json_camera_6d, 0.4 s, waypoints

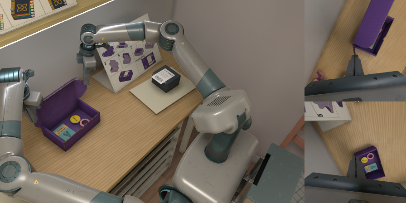R -317 -93 1311, -22 71 67, 38 70 -61, 2. L -489 72 1134, -8 58 81, 99 10 2, 2. Base. Camera 1097, 10 -68 -73
{"right": {"position": [-0.317, -0.093, 1.311], "rotation": [0.901, -0.121, 0.416, 0.376, 0.696, -0.612], "gripper": 0.002}, "left": {"position": [-0.489, 0.072, 1.134], "rotation": [0.072, -0.807, 0.586, 0.994, 0.104, 0.021], "gripper": 0.002}, "base": [0.000, 0.000, 0.000]}

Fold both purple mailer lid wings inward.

{"right": {"position": [-0.309, -0.075, 1.298], "rotation": [0.967, 0.157, 0.199, 0.018, 0.742, -0.670], "gripper": 0.000}, "left": {"position": [-0.465, 0.075, 1.138], "rotation": [-0.283, -0.814, 0.508, 0.946, -0.150, 0.287], "gripper": 0.000}, "base": [0.000, 0.000, 0.000]}
